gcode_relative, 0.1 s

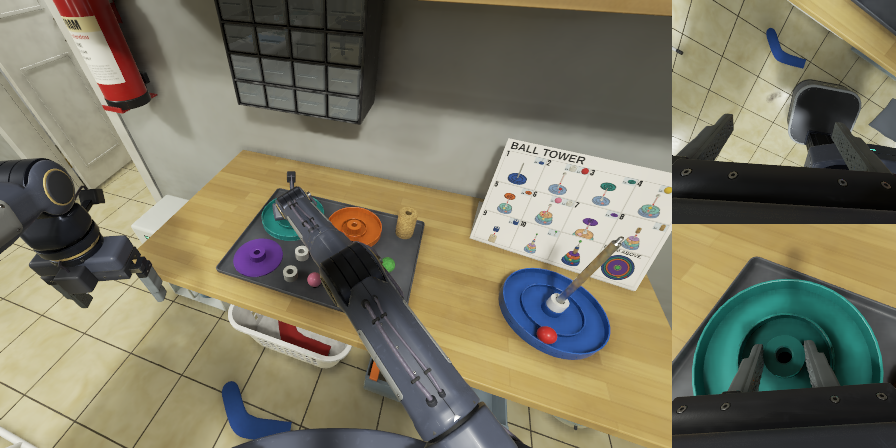R 767 135 28, 65 14 -74, 21 -98 0, 43. L 327 355 250, 0 0 -100, 9 -100 0, 110. Base. Head 0 45. Camera 54 2 691, 71 0 -71, 0 -100 0

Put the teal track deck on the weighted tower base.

T1 G91 G1 X-0.3 Y0.3 Z9.9 A0.0 B0.0 C0.0 S33.6
